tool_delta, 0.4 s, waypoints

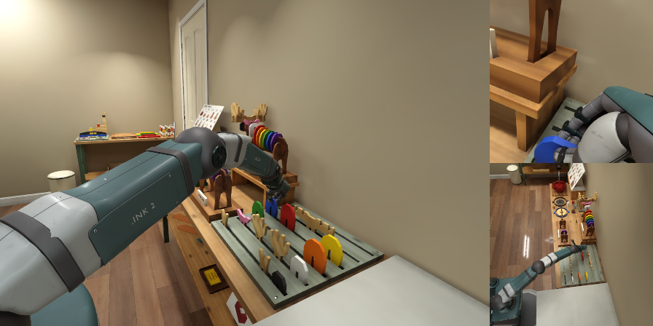R 125 385 876, -23 87 43, 88 0 48, 5, tips 15 34 124, 23 54 126, 6 54 126. Base. Camera 1254, 1 26 97, 100 -3 0

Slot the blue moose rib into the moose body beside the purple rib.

R594446409504499492495t501510497i499495498m500495498 B500500500
